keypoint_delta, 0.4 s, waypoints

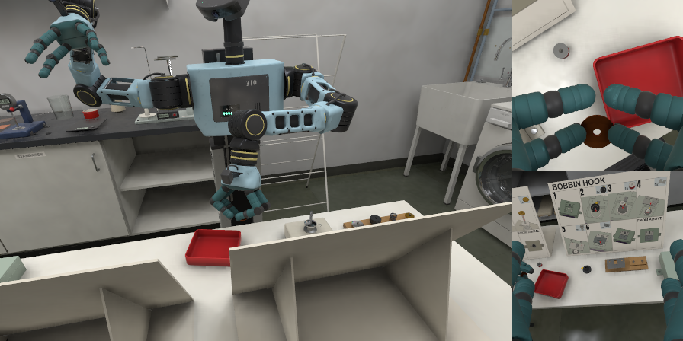R -399 41 626, 22 51 -83, -97 14 -18, 112, tips 19 -66 131, 19 66 131, -19 66 131, -19 -66 131. L -57 387 496, -14 92 -36, -93 0 36, 5, tips 19 11 106, 19 -9 106, -19 -17 109, -19 16 109. Base. Camera 485, -2 46 89, 100 4 0

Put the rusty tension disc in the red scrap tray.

R500500500500500500500500499 L435533495484498507489499496i500500500m500507496r500493496 B500500500
